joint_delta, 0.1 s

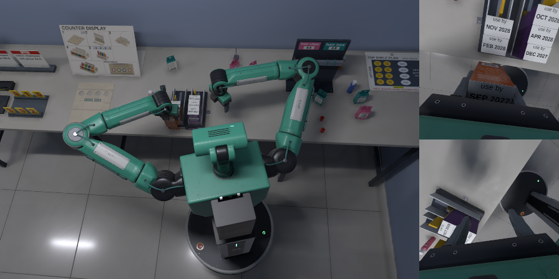R joints 110 30 -89 118 -70 91 -27, 439 -65 242, 0 0 -100, -90 -43 0, 76. L joints 125 50 -111 130 -76 78 -119, 442 189 210, 14 -3 -99, -26 -96 -1, 57. Torso joints 603. Base. Camera -363 57 1658, 41 -2 -91, -19 -98 -6

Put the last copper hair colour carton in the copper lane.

R509567497546508505570500 L461486486488457476505497 B500500500
